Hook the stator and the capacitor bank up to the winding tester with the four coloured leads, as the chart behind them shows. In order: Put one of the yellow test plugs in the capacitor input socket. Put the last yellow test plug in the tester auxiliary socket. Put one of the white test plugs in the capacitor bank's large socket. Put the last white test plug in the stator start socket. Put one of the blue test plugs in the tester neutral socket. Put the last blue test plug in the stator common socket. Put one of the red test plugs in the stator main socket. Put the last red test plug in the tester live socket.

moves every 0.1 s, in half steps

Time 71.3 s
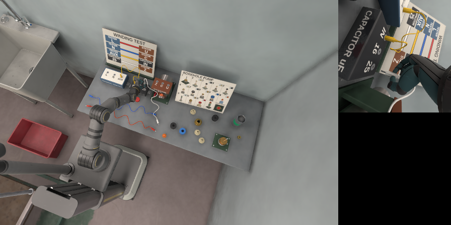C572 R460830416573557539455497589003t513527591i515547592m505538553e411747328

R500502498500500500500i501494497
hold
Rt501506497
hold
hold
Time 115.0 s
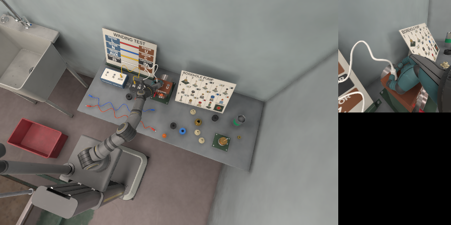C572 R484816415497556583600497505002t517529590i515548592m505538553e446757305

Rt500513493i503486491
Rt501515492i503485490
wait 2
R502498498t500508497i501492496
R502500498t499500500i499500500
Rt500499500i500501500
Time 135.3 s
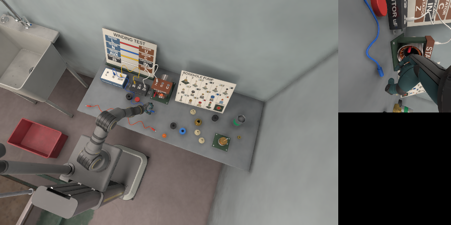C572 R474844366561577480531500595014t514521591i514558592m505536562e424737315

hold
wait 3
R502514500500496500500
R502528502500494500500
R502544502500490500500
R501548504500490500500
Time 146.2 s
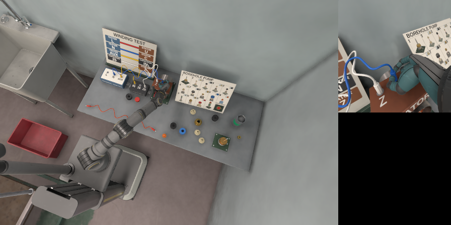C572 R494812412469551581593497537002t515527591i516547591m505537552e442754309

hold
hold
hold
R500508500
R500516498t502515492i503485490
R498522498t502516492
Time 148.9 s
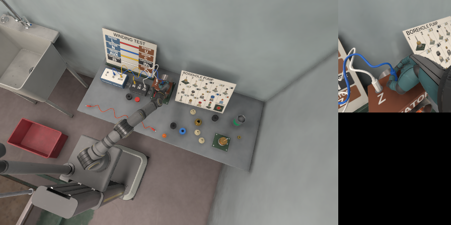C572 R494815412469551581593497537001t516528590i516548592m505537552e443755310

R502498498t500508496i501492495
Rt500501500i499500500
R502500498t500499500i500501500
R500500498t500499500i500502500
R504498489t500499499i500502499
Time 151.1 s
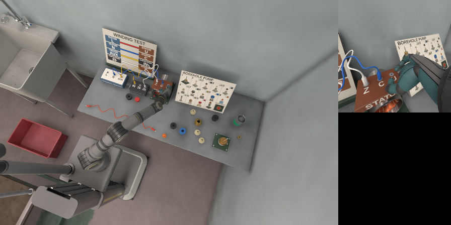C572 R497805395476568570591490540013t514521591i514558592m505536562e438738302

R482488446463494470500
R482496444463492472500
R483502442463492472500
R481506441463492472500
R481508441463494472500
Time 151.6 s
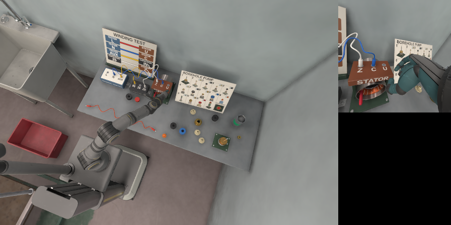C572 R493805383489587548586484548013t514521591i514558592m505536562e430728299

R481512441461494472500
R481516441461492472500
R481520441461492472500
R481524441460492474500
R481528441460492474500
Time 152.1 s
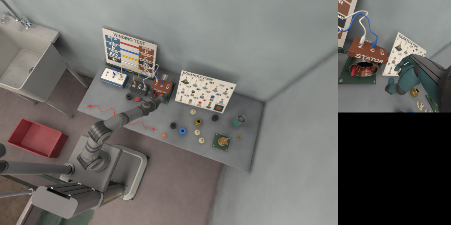C572 R490808370506597522580482557013t514521591i514558592m505536562e422722298

R481532441460492476500
R481534439460492476500
R482536437460492476500
R482538437460492476500
R482540435460492476500
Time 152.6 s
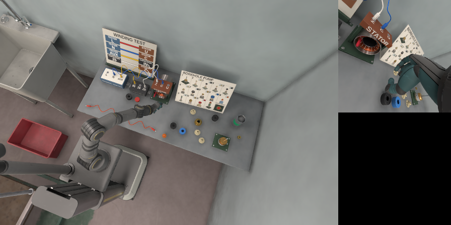C572 R486815357523597495573486566013t514521591i514558592m505536562e415720300

R480542435460492476500
R478544433460490476500
R475546430460490476500
R471552427460490476500
R464562422462490476500
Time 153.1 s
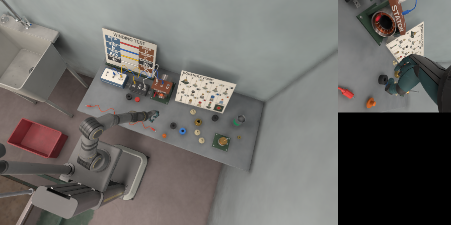C572 R482824342540587471567494574013t514521591i514558592m505536562e413721302

R460574421467490479500
R467582441476492485500
R479584463
R491574484494498497500
R497560495
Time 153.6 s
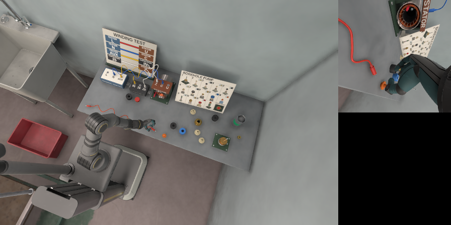C572 R476839330550577460563500578013t514521591i514558592m505536562e416728311

R498538500
hold
R500506500
hold
hold
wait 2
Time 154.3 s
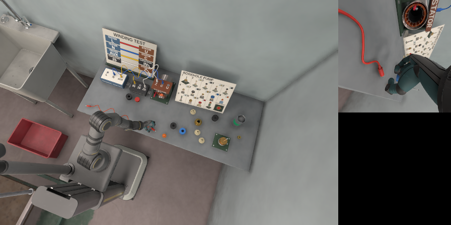C572 R476844330550577460563500578013t514521591i514558592m505536562e418732314

R502512502
R504526503
R503542505500498500500
R503548505
R501546504
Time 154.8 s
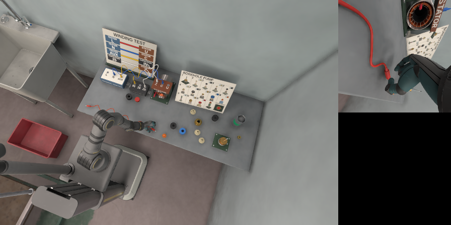C572 R477851331550577460562500578013t514521591i514558592m505536562e421736317

R502536502
R500522500
R500510500
hold
Rt500502500i500497500
Rt501504500i501495500
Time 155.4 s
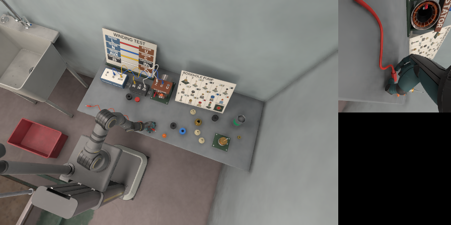C572 R477854331550577460562500578013t514521590i514558592m505536562e422740319

Rt501504500i501495500
Ri501495500
Rt500502500i500495500
Rt500502500i500495500
Rt500502500i500495500
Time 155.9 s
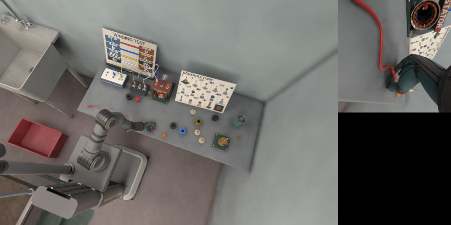C572 R477854331550577460562500579005t514526591i515551592m505536562e422740319

Rt500503500i501495500
Rt500498500i500498500
Rt501503498i501496497m500500499
Rt501508496i502492495m500500498
Rt501512494i502489493m500500497
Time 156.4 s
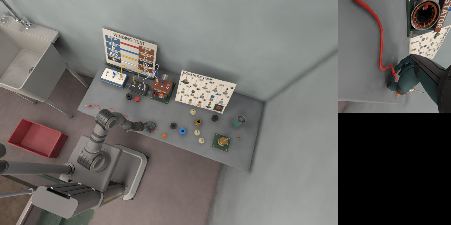C572 R477854331550577460562500579002t515527590i516549591m505536561e422740319

Ri502490494m500500497
Rt501511495i501488494m500500497
Rm500500497
hold
Rt503511495m500500497
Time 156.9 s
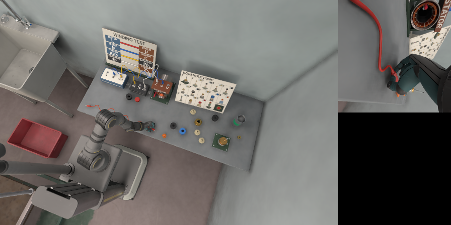C572 R476854331550577460562500579002t514528590i515548591m506536556e422740319

hold
hold
Rm500501498
hold
hold
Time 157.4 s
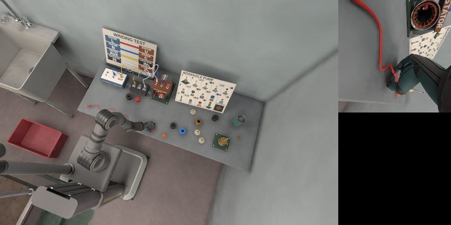C572 R477854331550577460562500579002t515528590i515548591m506537553e422740319

R502484498
R502466500
R506440509508504502500t501509496i502491495m500501500
R508426520519508506500t500506498i501494497
R516420532531514510500t500504498i500495497
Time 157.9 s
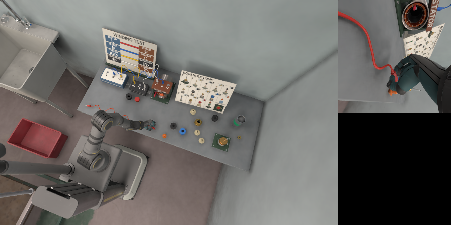C572 R477845333548580464564496577003t515527590i516548592m506538553e420734315

R519422538537518511500i500495497
R522424543540520512500
R522426545542520512500t501505498
R522424547542518514500
R522422547542518516500
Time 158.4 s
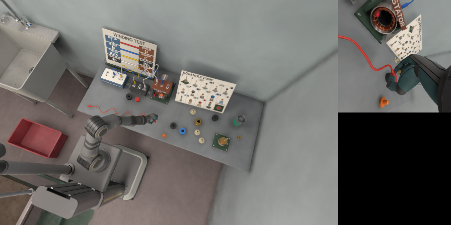C572 R481830342537591483575482564003t515527590i515548591m506538553e417724305

R523418549541516518500
R525416552543514519500
R526416554543510520500
R528416556543508522500
R529420559542506524500
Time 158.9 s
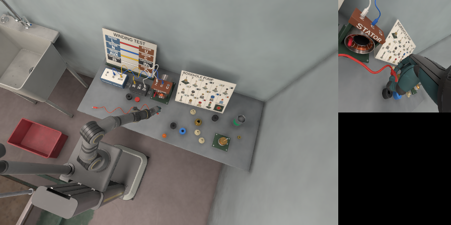C572 R486813354523597509583476551003t515527590i515548591m506538553e415719297

R532426565542506526500t501506498
R535438572539504528500
R540446579539502528500t500507497i501494496
R541454581537500530500t501508497i502492496
R543458584539500530500t501509496i502491495
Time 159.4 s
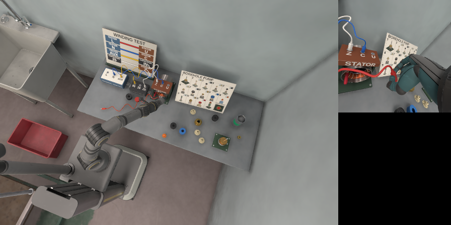C572 R493801370504593535588480542003t515527590i516548592m506538553e421720294

R544462588539500532500t501511495i502490494
R544466588539500532500t501512495i501489493
R544470588537498532500
R542476588537500530500t502511495e556562529
R541486583539500530500e555572533
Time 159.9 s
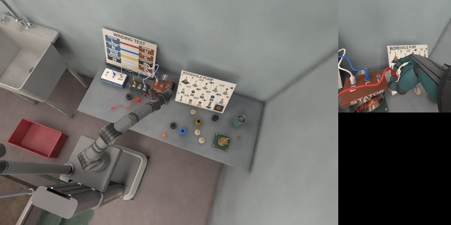C572 R501794389484580558592490539002t514528590i518548592m506538553e433730297

R539496585539502530500e552580535
R537504582539502530500
R537512581539504530500
R535522574537504530500
R530530567532504526500
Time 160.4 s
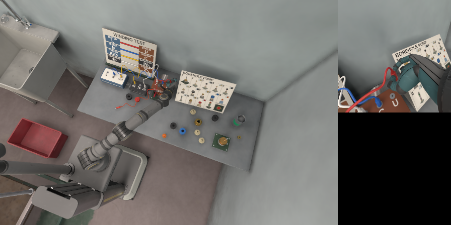C572 R509795405471556577593500536002t514528590i518548592m506538553e443749305

R520540547523502517500
R510544524513502509500t504510495
R502534509
Rt504507498i499492495
Rt503503499i498495497
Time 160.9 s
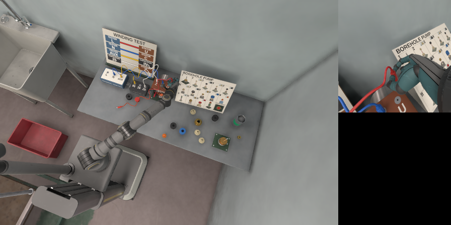C572 R510802410468548582594503535002t516528590i517548592m506538553e446762309

hold
hold
Rt501505498i501496498
hold
hold
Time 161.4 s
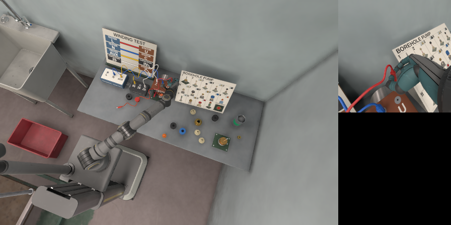C572 R510802410468548582594502535003t517527590i516548591m506538553e446762309

R491512496499498496500
R481526492496496491500
R472540488494494487500
R468544488495494485500
R475538491496494489500
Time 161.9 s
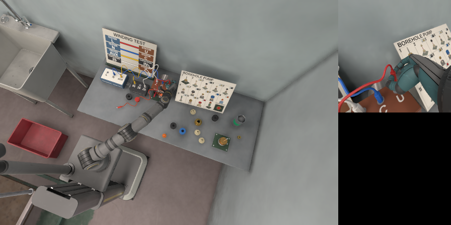C572 R506808408470553580593497537003t517527590i516548591m506538553e447760305

R485528495497496493500
R494522499
R498518500
R500512498t499505498
hold
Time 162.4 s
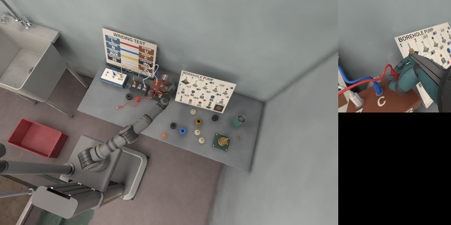C572 R505812408470554579592495539003t517527590i516548591m506538553e449762303

hold
Rt500506498i501495497
Rt500507497i501493496
Rt500508497i501492496
Rt500509496i501491495
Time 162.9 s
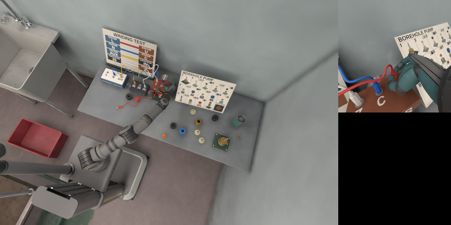C572 R505812408470554579592495539003t516527590i516548591m506538553e449762303

Rt501511495i502490494
Rt501512495i502489494
hold
R500504500t501512494i502488493
R500512500t500511494i500489493
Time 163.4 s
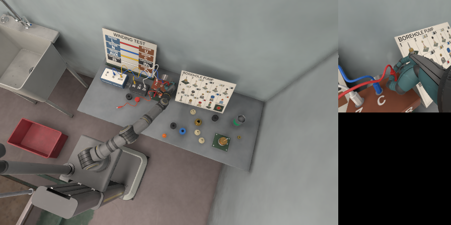C572 R505812408470554579592495539003t516527590i516547592m506538553e449762303

R500518500t500510495i500490494
R496524499t500511494
R496526499t500513494i501488492
R496530499t500514493i500487491
R498530500t500515493i500486491
